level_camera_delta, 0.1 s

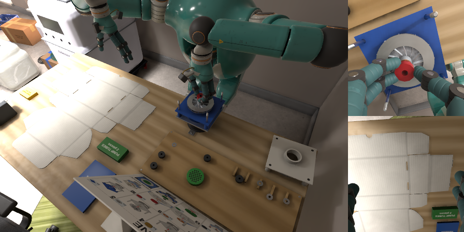R -262 449 709, 0 100 0, 83 0 -56, 126, tips 0 -75 146, 12 74 147, -12 74 147. L 56 518 524, 0 100 0, -55 0 83, 17, tips 0 18 145, 12 -15 146, -12 -17 146. Base. Camera 1406, -5 77 64, 100 7 0

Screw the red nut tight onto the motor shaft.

R500500500 L500500501500552500485t500481491i500515494m500516494 B500500500
